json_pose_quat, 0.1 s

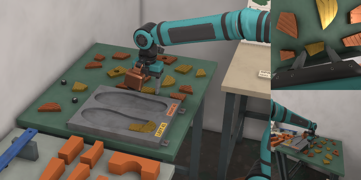R 567 -41 22, 0 0 -100, -100 -8 0, 68. Camera -86 1304 930, 40 -76 -52, -89 -46 -1
{"arm": {"position": [0.567, -0.041, 0.022], "rotation": [0.001, 0.736, -0.677, 0.000], "gripper": 0.068}}

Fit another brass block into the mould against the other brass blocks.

{"arm": {"position": [0.567, -0.041, 0.021], "gripper": 0.028}}
